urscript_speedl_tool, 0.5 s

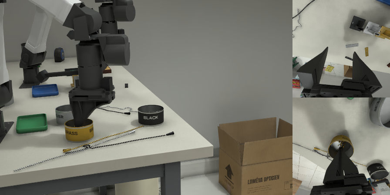R -180 323 956, 1 100 0, 18 0 98, 3. L -167 260 1376, 4 100 2, -33 0 94, 75. Camera 363, -1 27 96, 100 3 0

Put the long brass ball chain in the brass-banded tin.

speedl(in_tool([-0.002, 0.000, 0.000, 0.00, -0.01, 0.00]), a=5) # right
rq_move(182) # right
speedl(in_tool([0.000, 0.000, 0.000, 0.00, 0.00, 0.00]), a=5) # left
rq_move(0) # left
